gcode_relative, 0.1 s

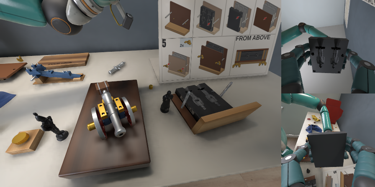R 428 75 344, -23 86 -44, 90 37 24, 86, tips 0 -53 146, 12 49 147, -12 50 147. L 440 76 291, 23 -87 44, 90 36 24, 90, tips 0 54 146, 12 -53 147, -12 -53 147. Base. Head 20 45. Camera 185 28 225, 66 24 -71, 34 -94 0

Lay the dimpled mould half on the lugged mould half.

T1 G91 G1 X0.0 Y0.0 Z0.0 A0.0 B0.0 C0.0 S70.8
T2 G91 G1 X-1.2 Y6.4 Z-3.0 A0.0 B0.0 C0.0 S95.5
T2 M100 (thumb) 0.0 2.2 0.0
T2 M100 (index) 0.0 -1.1 0.0
T2 M100 (middle) 0.0 -1.1 0.0
